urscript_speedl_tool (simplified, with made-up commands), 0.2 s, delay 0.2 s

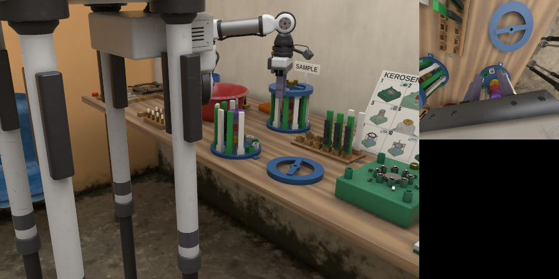R 232 334 1311, 0 100 -1, -37 -1 -93, 34. Base. Camera 558, 0 35 93, 100 0 0

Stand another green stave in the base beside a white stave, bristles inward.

speedl(in_tool([0.182, -0.134, 0.024, -0.04, -0.02, 0.64]), a=5)
rq_move(177)
set_base([0.000, 0.000, 0.00])
